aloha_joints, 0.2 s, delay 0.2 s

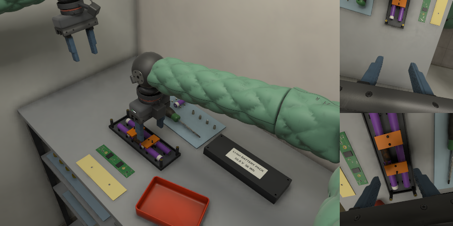R joints 72 34 -90 91 74 -80 5, 814 -114 76, 0 0 -100, 81 -59 0, 67. L joints 76 26 -76 70 87 -91 -84, 945 108 228, -11 -16 -98, -81 59 -1, 52. Torso joints 844. Base. Camera 208 -236 698, 74 8 -67, 14 -99 4
[1.331, 0.458, -1.319, 1.227, 1.511, -1.594, -1.458, 0.48, 1.255, 0.593, -1.572, 1.595, 1.293, -1.399, 0.084, 0.61, 0.844, 0.000, 0.000, 0.000]

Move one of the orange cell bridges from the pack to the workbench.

[1.331, 0.458, -1.319, 1.226, 1.511, -1.594, -1.459, 0.48, 1.220, 0.581, -1.582, 1.565, 1.259, -1.364, 0.068, 0.61, 0.844, 0.000, 0.000, 0.000]
